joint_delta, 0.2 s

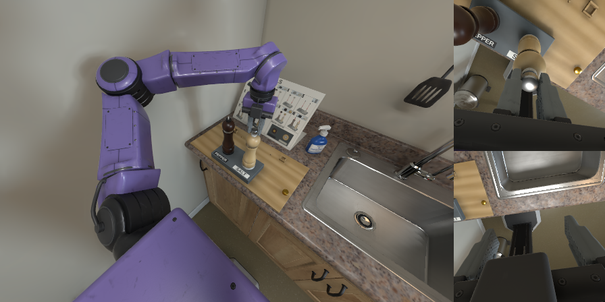R joints 142 0 18 25 60 -161 80, 552 -199 487, 0 0 -100, 0 -100 0, 94. L joints 136 51 59 102 81 112 26, 481 245 254, 0 0 -100, 33 -95 0, 24. Torso joints 803. Base. Head 41 49. Camera 109 51 603, 50 43 -75, 66 -75 0

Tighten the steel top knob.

R499500500499501498501500 L511497486501511490132477 B500500500
